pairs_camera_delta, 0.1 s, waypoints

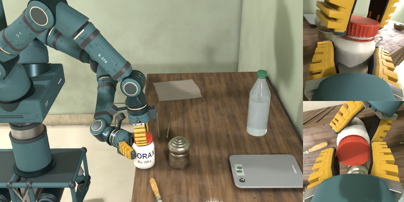R -30 118 1323, 13 88 46, 4 -47 88, 55. L -35 161 1355, 76 27 -59, -65 37 -66, 61. Camera 824, -4 -89 -46

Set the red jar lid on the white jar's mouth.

R: position x=+0 y=+2 z=+1 rotation rx=+0.4 ry=+5.3 rz=+2.8 grip=-10 | L: position x=+0 y=+0 z=+0 rotation rx=+0.4 ry=-0.1 rz=+0.0 grip=-9
